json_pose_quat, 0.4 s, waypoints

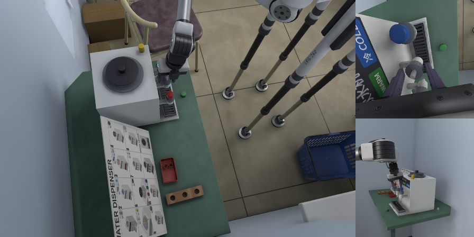R 709 62 174, 20 -3 -98, -97 9 -20, 47. Base. Camera 868 558 1121, -15 -32 -94, -95 30 5
{"arm": {"position": [0.709, 0.062, 0.174], "rotation": [0.066, -0.668, 0.737, -0.078], "gripper": 0.047}, "base": [0.000, 0.000, 0.000]}

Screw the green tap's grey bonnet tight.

{"arm": {"rotation": [0.028, -0.924, 0.369, -0.101]}}
